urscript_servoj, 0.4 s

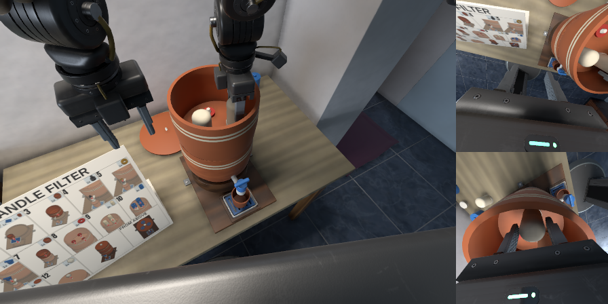R joints 119 8 -118 103 -61 23 87, 500 -78 319, 1 -1 -100, -99 -11 -1, 54. L joints 144 15 -125 131 -43 29 -137, 380 131 402, 0 0 -100, 36 -93 0, 54. Torso joints 735. Base. Head -7 57. Camera 119 -9 717, 54 -7 -84, -13 -99 0
servoj([2.0817, 0.1332, -2.0678, 1.7895, -1.0606, 0.4006, 1.5243]) # right
rq_move(129) # right
servoj([2.5178, 0.2608, -2.1855, 2.2821, -0.7481, 0.5082, -2.3925]) # left
rq_move(129) # left
set_torso([0.735])
set_base([0.000, 0.000, 0.0000])
set_head([-0.1308, 1.0000])

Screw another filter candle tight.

servoj([2.1447, 0.0980, -2.1760, 1.8036, -0.9307, 0.4329, 0.5714]) # right
servoj([2.5163, 0.2614, -2.1866, 2.2831, -0.7479, 0.5060, -2.3930]) # left
set_base([0.000, 0.000, -0.0003])
